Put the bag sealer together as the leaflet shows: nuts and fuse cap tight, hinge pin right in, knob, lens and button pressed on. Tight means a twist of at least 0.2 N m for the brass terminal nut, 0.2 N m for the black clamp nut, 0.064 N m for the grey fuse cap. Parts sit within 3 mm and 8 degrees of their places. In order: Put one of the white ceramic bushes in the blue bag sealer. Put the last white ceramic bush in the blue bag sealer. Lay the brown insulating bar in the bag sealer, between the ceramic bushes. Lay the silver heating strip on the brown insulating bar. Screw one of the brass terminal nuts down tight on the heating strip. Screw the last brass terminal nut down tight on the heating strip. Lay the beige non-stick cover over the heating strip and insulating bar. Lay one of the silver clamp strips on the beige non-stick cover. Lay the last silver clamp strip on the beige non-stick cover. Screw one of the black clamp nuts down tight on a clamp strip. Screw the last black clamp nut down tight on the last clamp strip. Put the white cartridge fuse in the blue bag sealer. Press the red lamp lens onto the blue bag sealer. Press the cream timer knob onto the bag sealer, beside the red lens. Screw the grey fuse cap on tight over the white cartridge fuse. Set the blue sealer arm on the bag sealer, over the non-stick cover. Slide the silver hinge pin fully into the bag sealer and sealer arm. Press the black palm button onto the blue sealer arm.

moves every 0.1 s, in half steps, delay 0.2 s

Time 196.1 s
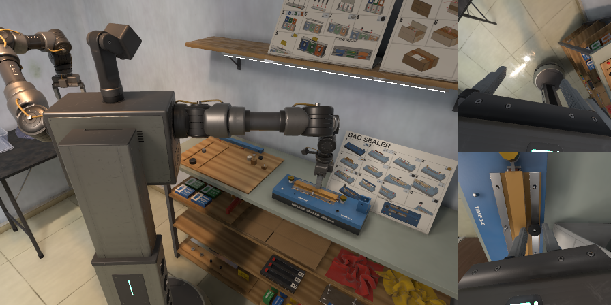C531 R600701509500600500512500599031e571601464 L313632584500600500600500504110e292553526

R500500500500394500500
R500498500500394500500
R499498498500394500500
R500500500500394500500
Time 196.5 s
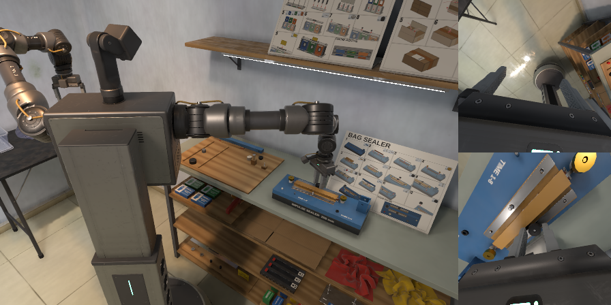C531 R600701509500600500446500584031e571599465 L313632585500600500600500504110e292553526

R500500500502392499500e500498500
R500500500500394500500
R500500500500394500500
R500500500500400500500
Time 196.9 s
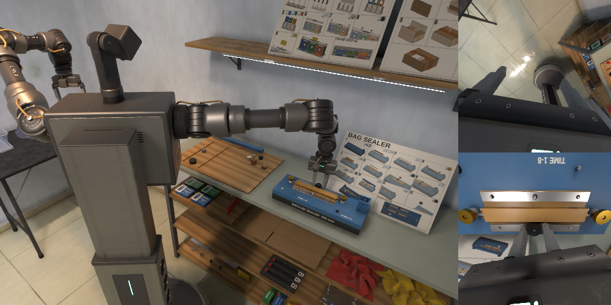C531 R600701509500600500401500511031e571598465 L313632585500600500600500504110e292553526

R500498500500436500500
R499500498500476500500
hold
hold
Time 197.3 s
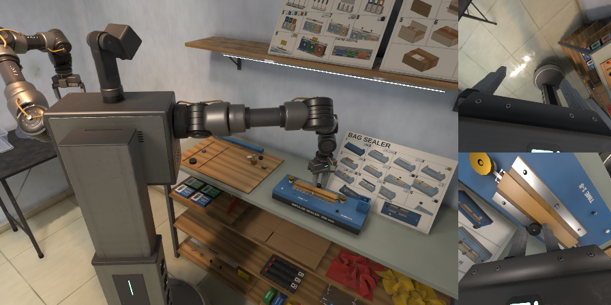C531 R600701509500600500407500463031e571597466 L313632585500600500600500504110e292553526

R500498500500500500481
hold
hold
hold
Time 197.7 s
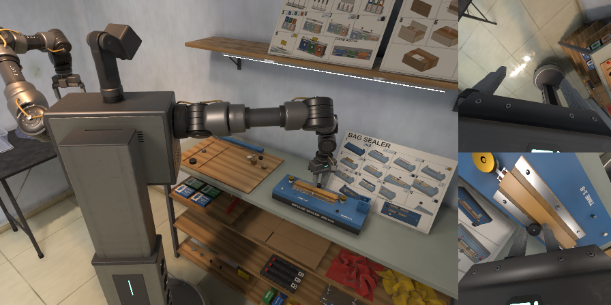C531 R600701509500600500407500463025e571597466 L313632585500600500600500504110e292553526

R497500499500508500500
R497500499500546500500
R497500499500584500500
R497500499500604500500e500512493
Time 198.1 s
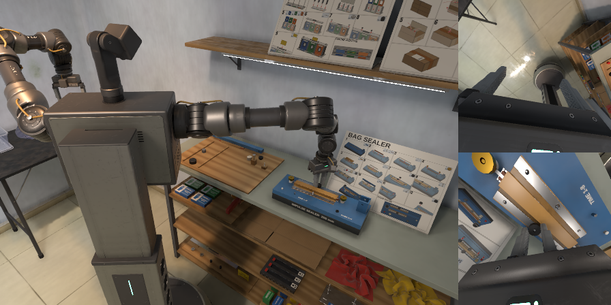C531 R600701509500600500403500476025e571597466 L313632585500600500600500504110e292553526

R497500499500608500500
R497500499500608500500
R497500499501606502500
R497500499501608502500
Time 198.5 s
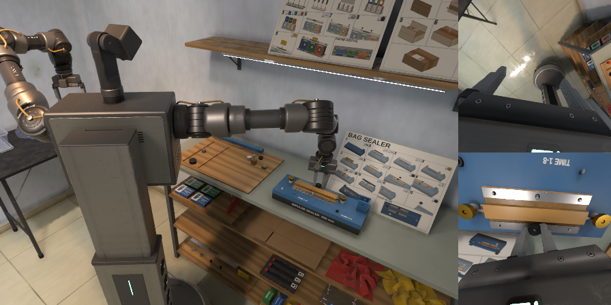C531 R600701509500600500414500551025e571599465 L313632585500600500600500504110e292553526

R499500498500608500500
R499500498500608500500e500514493
R499500498501608502500
R500500500501606502500
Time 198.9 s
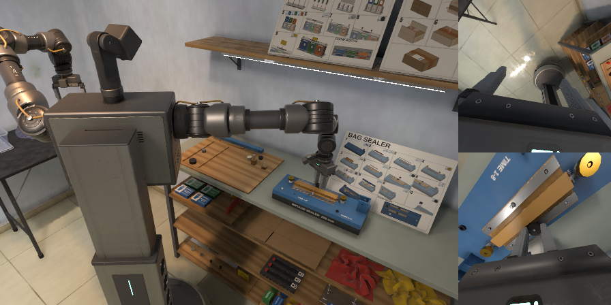C531 R600701509501600500476500597025e571600464 L313632585500600500600500504110e292553526

R499500498500606500500
R499500498500606500500
R499500498500606500500
R499500498500606500500e501510495
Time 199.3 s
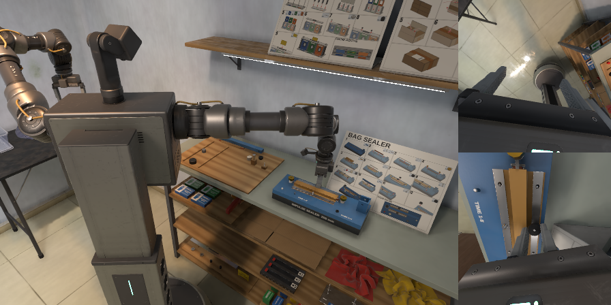C531 R600701509500600500552500585025e571602464 L313632585500600500600500504110e292553526

R499498498500606500500
R499498498500606500500
R499498498500606500500
R499498498500606500500e501516495
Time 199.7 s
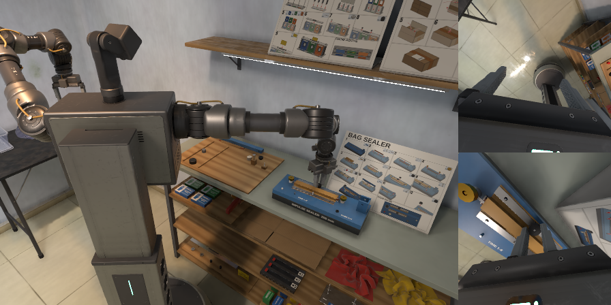C531 R600701509500600500599500513025e571603463 L313632585500600500600500504110e292553526

R499498498500608500500
R499498498501606502500
R499498498501600502500
R498498501500564500500
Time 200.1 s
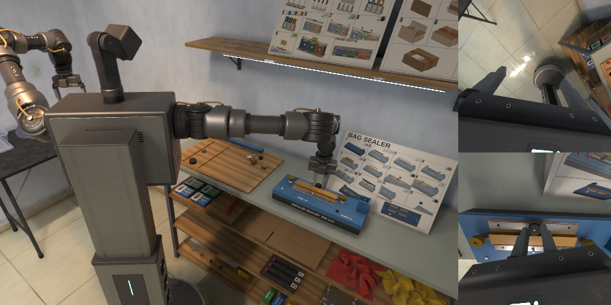C531 R600701509499600500580500439025e571606462 L313632585500600500600500504110e292553526

hold
hold
hold
R501500502502544499500
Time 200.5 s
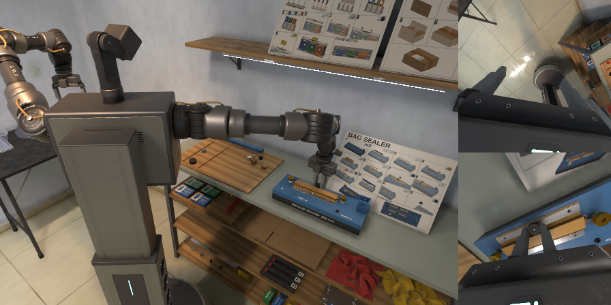C531 R600701509500600499566500425023e571606462 L313632585500600500600500504110e292553526

R501500502500582500500
R500500500500562500500
R500500500500524500500
hold
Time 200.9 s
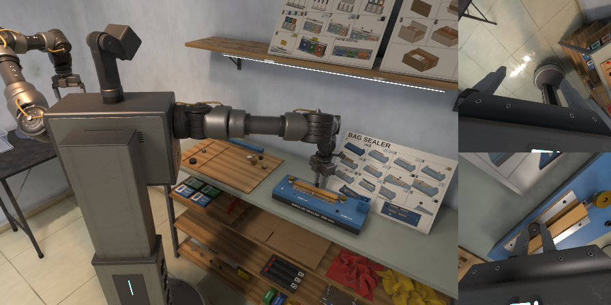C531 R600701509500600500535500406023e571606462 L313632585500600500600500504110e292553526

hold
R500500500500502500511
hold
hold
hold
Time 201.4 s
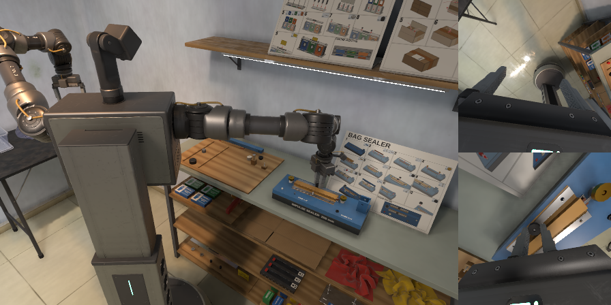C531 R600701509500600500533500406030e571606462 L313632585500600500600500504110e292553526

R500496500
R500484500
R496472505500498500504
R481470523500488500500
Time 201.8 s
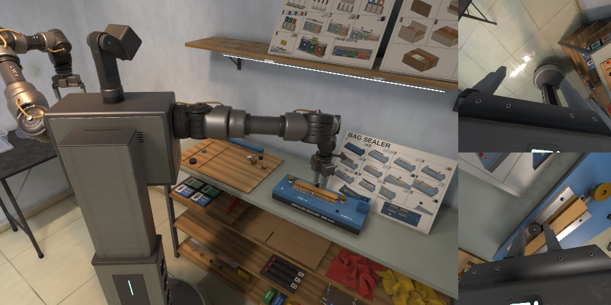C531 R600699509500600500532500405034e571606462 L313632585500600500600500504110e292553526

R467476546500476500500
R456486562500466500500
R452496568500464500500
R452502571500462500500
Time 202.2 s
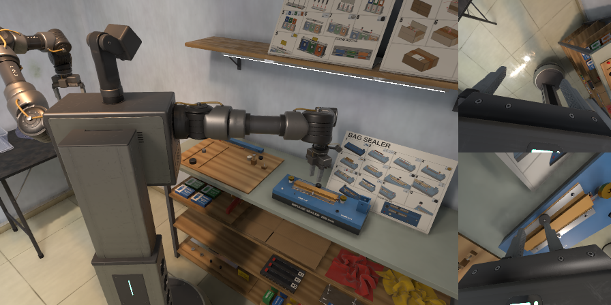C531 R592694520500600500550500413038e572606465 L313632584500600500600500504110e292553526

R452504568500464500500
R451504567500464500500
R451506567500464500500
R450506568500462500500
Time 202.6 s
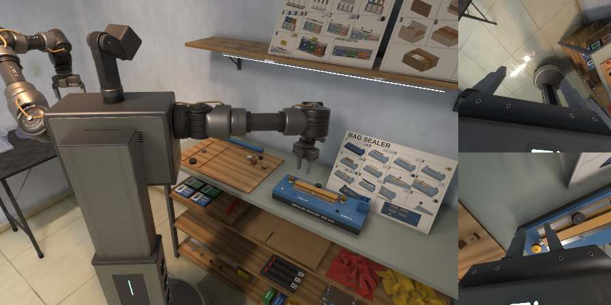C531 R583695533500600500569500428038e572607477 L313632585500600500600500504110e292553526

R451508569500462500500
R452510568500462500500
R453510566500464500500
R451510567500464500500
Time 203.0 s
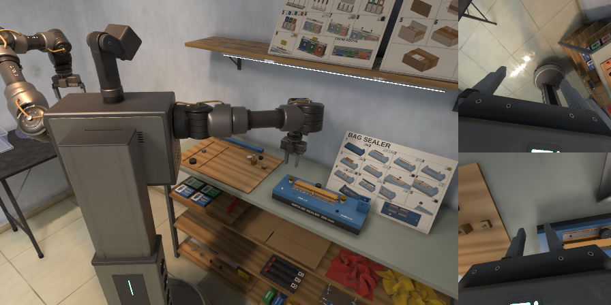C531 R573697547500600500587500450038e571609491 L313632585500600500600500504110e292553526

R451512569500464500500
R452514568500464500500
R451514567500464500500
R450516568500462500500e470504570
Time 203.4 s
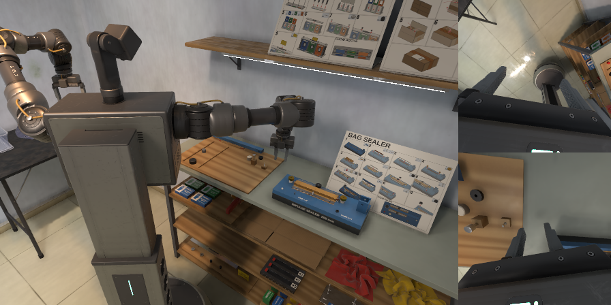C531 R563700562500600499597500475038e566611506 L313632585500600500600500504110e292553526

R452518568502462499500
R454518567502464499500
R454518563500466500500
R460516557500470500500
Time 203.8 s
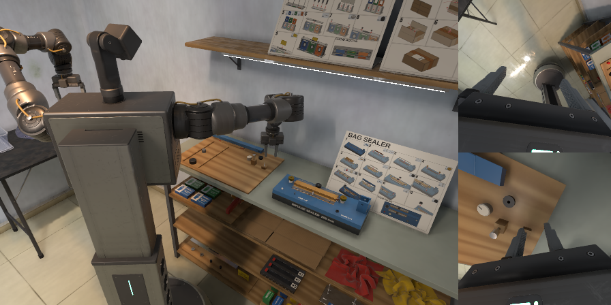C531 R552704577500600500600500503038e559613521 L313632585500600500600500504110e292553526

R467514546500476500500
R476510531500482500500
R487506517502490499500
R495502508502496499500
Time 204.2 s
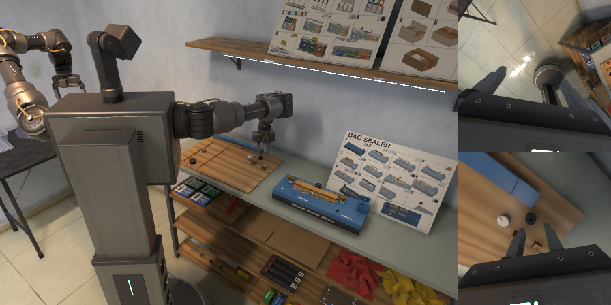C531 R545707587500600499598500522038e552615532 L313632585500600500600500504110e292553526

hold
hold
hold
hold
R500508500
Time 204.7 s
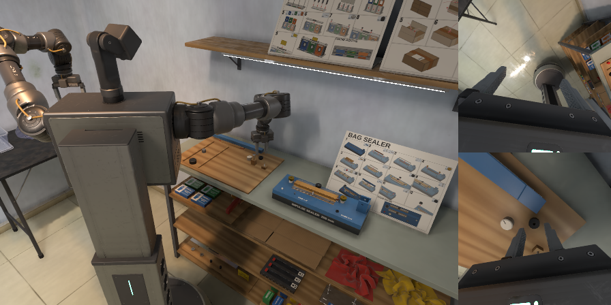C531 R544707588501600500597499523038e551615532 L313632585500600500600500504110e292553526

R498516501499500503500
R498524501
R498528501
R500524500
R500516500
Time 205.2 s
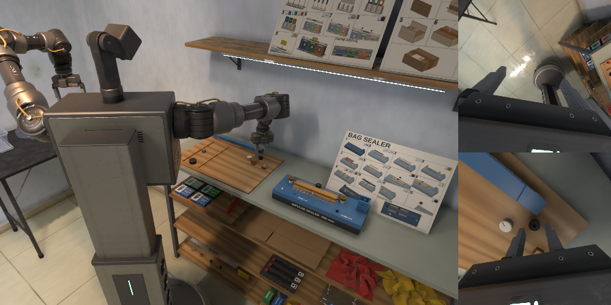C531 R544711588499600499597501523038e550618533 L313632585500600500600500504110e292553526

hold
hold
R501500497500500500480
hold
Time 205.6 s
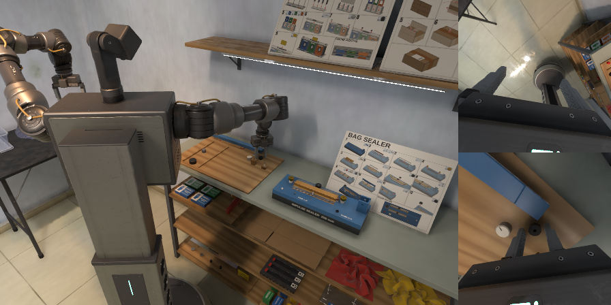C531 R544714588500600499597501523038e550619534 L313632585500600500600500504110e292553526

R500500500
hold
hold
hold
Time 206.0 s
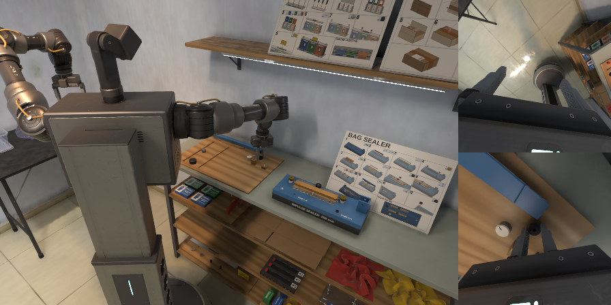C531 R544714588500600499597501523024e550619534 L313632585500600500600500504110e292553526

R500498500502500499493
R500498500502500499504
R502500499500500500500
hold
R499500498
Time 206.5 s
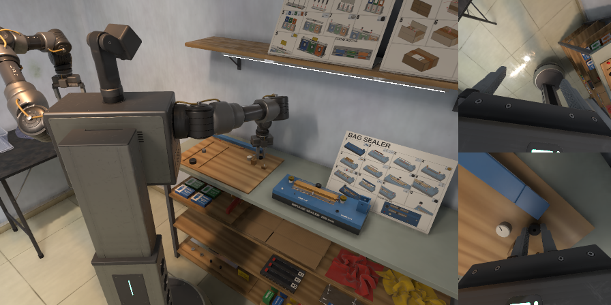C531 R544714588500600500597500523024e550619533 L313632585500600500600500504110e292553526

hold
hold
hold
hold
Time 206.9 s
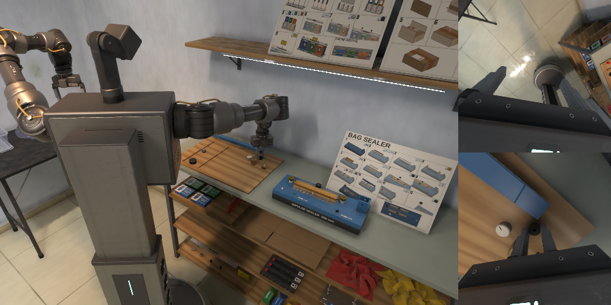C531 R544714588500600500597500523024e550619533 L313632585500600500600500504110e292553526

R502484499
R504470495500496500500
R511462479500484500500
R518464461500472500500
R526472450500466500500
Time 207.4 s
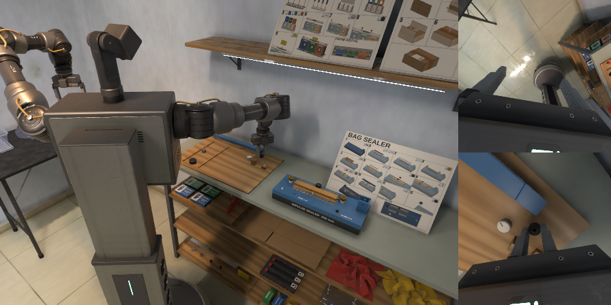C531 R545709586500600500596500528024e553616531 L313632585500600500600500504110e292553526

R526480447500464500500
R528484446500462500500e533482450
R528484446498460501500e529482447
R526486447498462501500e526484450
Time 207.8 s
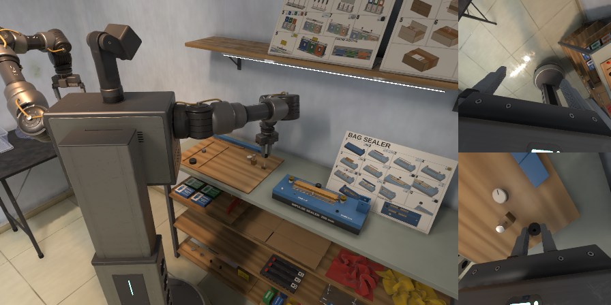C531 R551704575500600500585500553024e560612520 L313632584500600500600500504110e292553526

R526486447500462500500
R526486447500462500500
R528486446500462500500
R528486446500462500500
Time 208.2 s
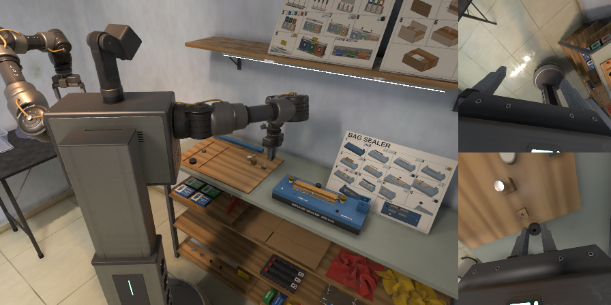C531 R556701564500600500566500575024e566609508 L313632585500600500600500504110e292553526

R527486448500462500500
R529486447500462500500
R528486446500462500500
R526486447500462500500
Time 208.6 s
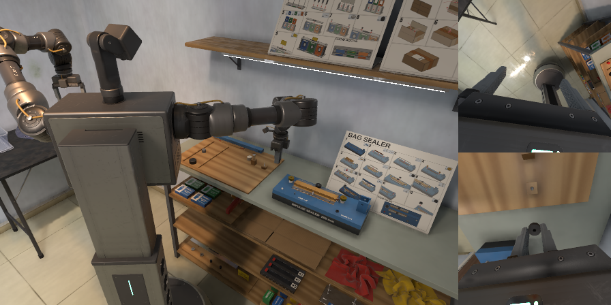C531 R563697551500600500539500592024e570608496 L313632585500600500600500504110e292553526

R526486447500462500500
R526486447500462500500
R528486446499462498500
R528486446499462498500
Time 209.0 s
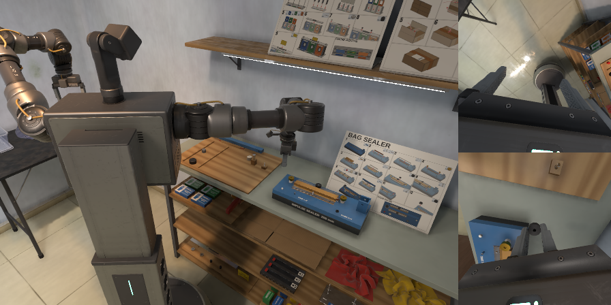C531 R568695541500600501515499599024e572607483 L313632585500600500600500504110e292553526

R526488447500462500500
R526490447500462500500
R526494447500462500500
R527498448500464500500e498482454 Le499500498
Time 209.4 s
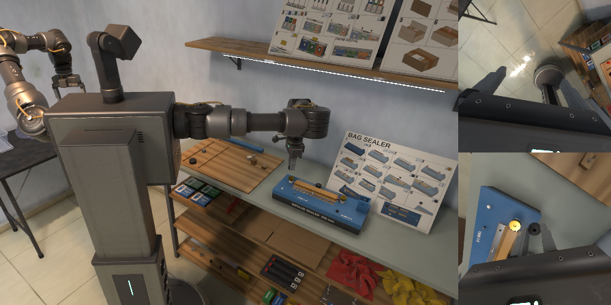C531 R574692529500600500486500599024e572607471 L313632585500600500600500504110e292553526

R529500447500462500500e495472456
R528504446500462500500e494468459
R526506447500462500500e493472462
R527508448499462498500
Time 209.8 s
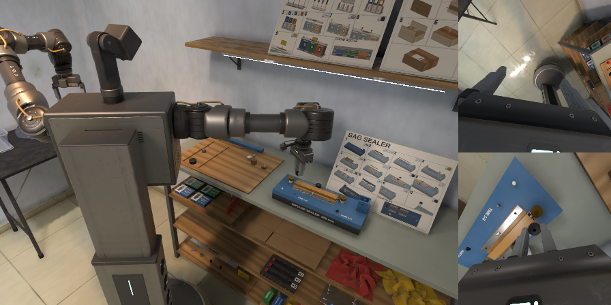C531 R581692516500600500456500590024e571602462 L313632585500600500600500504110e292553526

R529510447500462500500
R526510447500462500500
R525510448502464499500
R522508454500468500500
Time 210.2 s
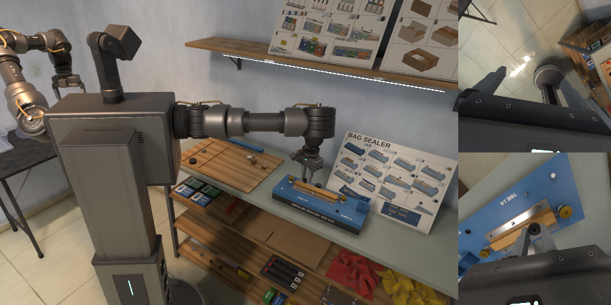C531 R586694506500600500435500576024e570598455 L313632585500600500600500504110e292553526

R519506463500474500500
R515504475500482500500
R510502485500490500500
R502500492499494498500
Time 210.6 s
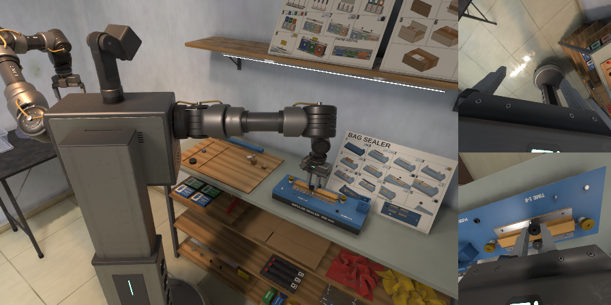C531 R590696498500600501421500562024e568595450 L313632584500600500600500504110e292553526

hold
R500500500500500500500
hold
hold
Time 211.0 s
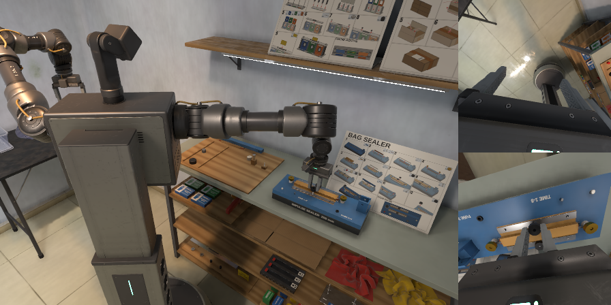C531 R591696497500600500420500559024e568595450 L313632584500600500600500504110e292553526

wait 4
R500502500
R501506502
R501510502
R500514500
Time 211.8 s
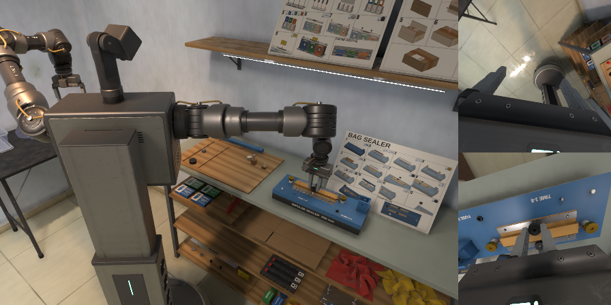C531 R591696497500600500420500560024e568595450 L313632585500600500600500504110e292553526

R500516500
R500516500
R500512500
hold
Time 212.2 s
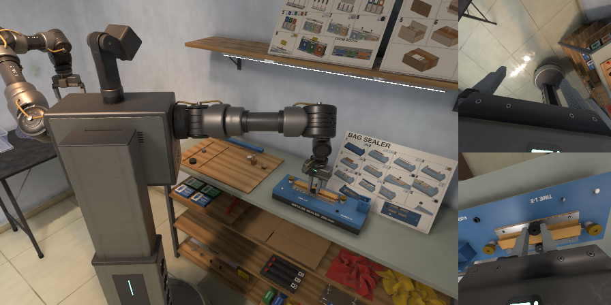C531 R591699497500600500420500560024e569596451 L313632585500600500600500504110e292553526

hold
hold
R500502500500544500500e499510491
R500502500500588500500
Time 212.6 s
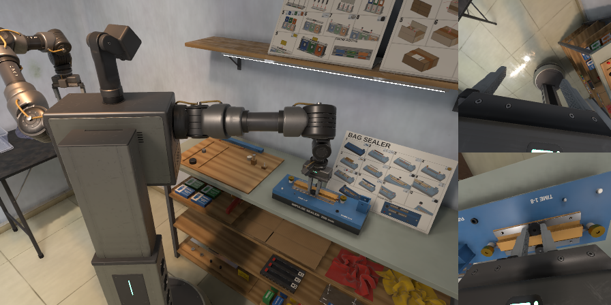C531 R591700497500600500420500560024e569596452 L313632585500600500600500504110e292553526

R500502500501608502500
R500502500501608502500e499518491
R500502500500608500500
R500502500500608500500
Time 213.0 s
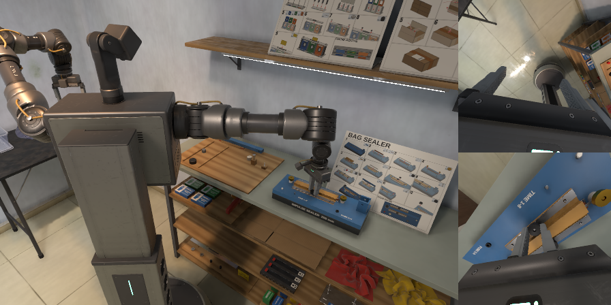C531 R591700497500600500478500598023e569599450 L313632584500600500600500504110e292553526

R500502500500608500504e499518491
R500502500500608500500
R500502500501608502500
R501502502501608502500
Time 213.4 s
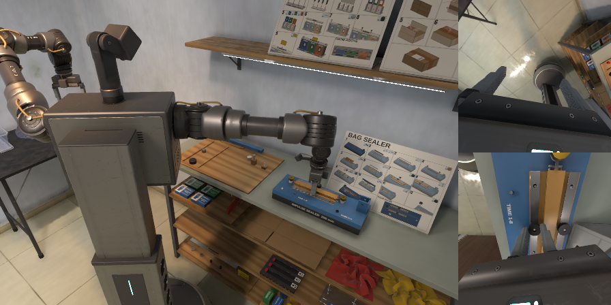C531 R591700497501600500563500577023e568603448 L313632584500600500600500504110e292553526

R501500502500608500500e500520496
R501500502500608500500
R501500502502608499500
R501500502502608499500e501500497
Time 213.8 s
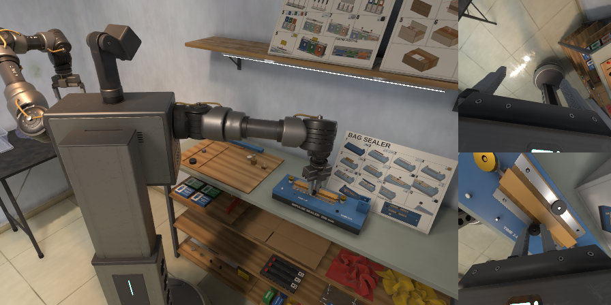C531 R591700497500600500598500518023e568606447 L313632584500600500600500504110e292553526

R501500502502608499500
R501500502500606500500e504498502
R501500502501606502500
R501500502502608499500
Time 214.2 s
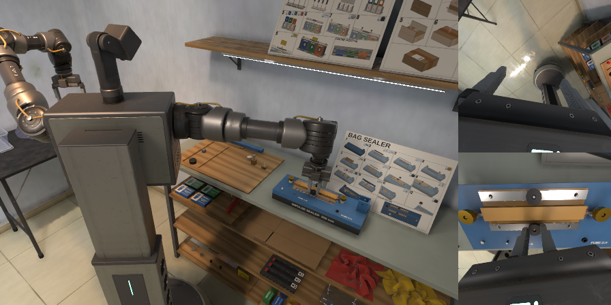C531 R591700497500600499575499434023e568606447 L313632584500600500600500504110e292553526

R501500502502608499500
R501500502502600499500
R501500502500564500500
R503500501500524500500
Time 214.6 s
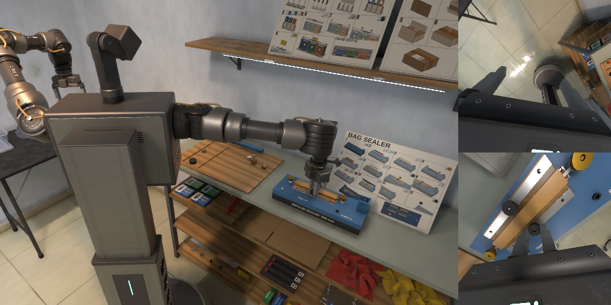C531 R591700497500600499517499401023e568608447 L313632584500600500600500504110e292553526

hold
R503500501502500499500
hold
R501500502502498499510
R501500502500498500508
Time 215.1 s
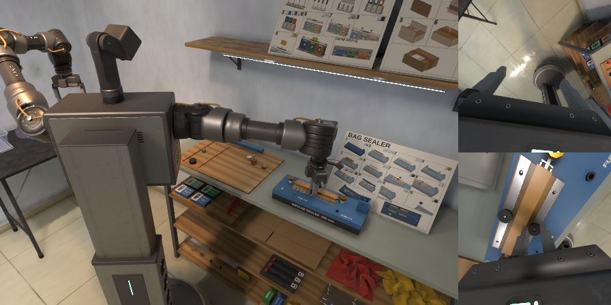C531 R591700497500600500506500400023e568608447 L313632585500600500600500504110e292553526

hold
hold
hold
hold
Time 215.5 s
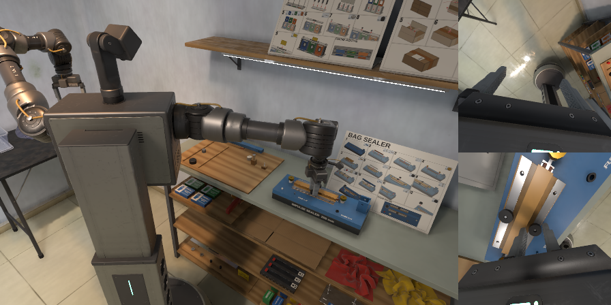C531 R591701498500600499507499400031e568608447 L313632585500600500600500504110e292553526

R499500498500492500500
R499500498500456500500
R500500500500416500500
R500500500500396500500e502488503
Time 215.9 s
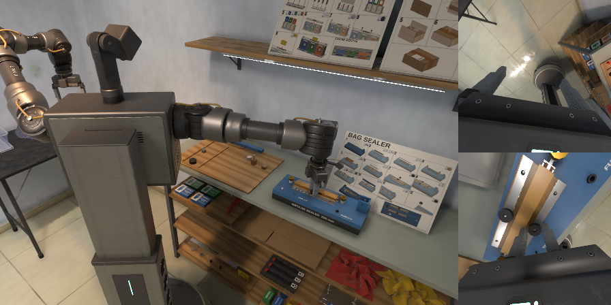C531 R591701497500600500529500404031e568607447 L313632584500600500600500504110e292553526

R500500500500390500500
R499500498500392500500
R499500498500390500500e501488502
R500498500500392500500
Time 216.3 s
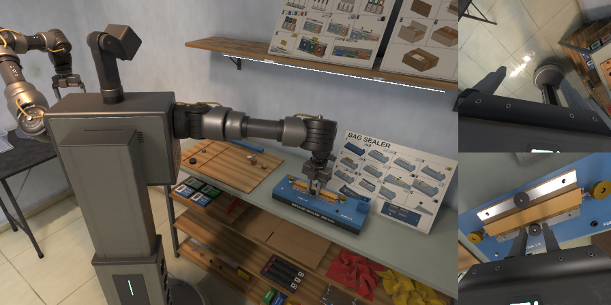C531 R591701497500600500584500446031e568604448 L313632585500600500600500504110e292553526

R500500500500392500500
R500500500500392500500
R500500500500390500500e501488502
R500500500500390500500
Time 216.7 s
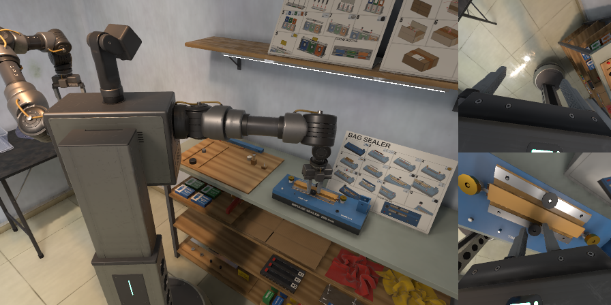C531 R591701497500600500597500523031e569601450 L313632585500600500600500504110e292553526

R500500500500392500500
R499500498500392500500
R498500501502392499500e499488503
R500500500502392499500
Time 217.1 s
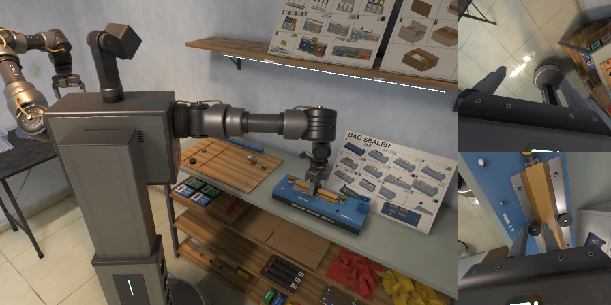C531 R591701497500600500550500587031e569597451 L313632584500600500600500504110e292553526

R500498500500390500500
R500498500500392500500e501488509
R500500500500392500500
R500500500502392499500
